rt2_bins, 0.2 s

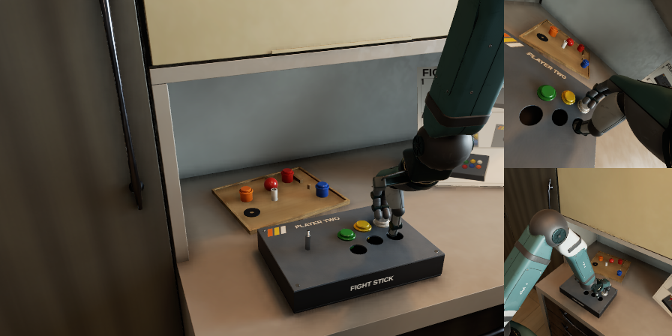R 497 -249 74, 4 -2 -100, 85 -52 5, 38, tips 15 19 124, 23 72 124, 6 72 124. Camera 78 362 519, 73 -53 -42, -60 -80 -4

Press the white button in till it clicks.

0 129 128 142 128 128 128 136 128 128 128 128 129 128 128 129 128
